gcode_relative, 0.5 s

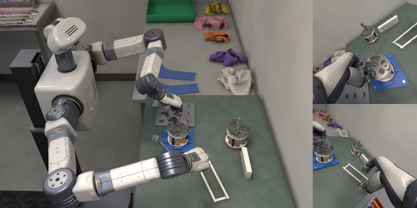R 559 -374 183, 0 31 -95, 82 54 18, 38, tips 14 20 125, 24 73 125, 6 73 125, -10 40 66, -22 39 60. L 491 -58 113, 0 0 -100, -98 -21 0, 8, tips 17 -30 124, 16 -63 125, 7 -45 71, -10 -41 64, -22 -40 58. Camera 495 -1082 1069, -6 76 -65, 100 4 -4

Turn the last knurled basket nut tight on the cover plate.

T2 G91 G1 X0.0 Y0.0 Z0.0 A0.0 B0.0 C0.0 S0.0
T2 M100 (thumb) -6.5 -5.4 -0.7
T2 M100 (index) 3.8 5.1 -1.6
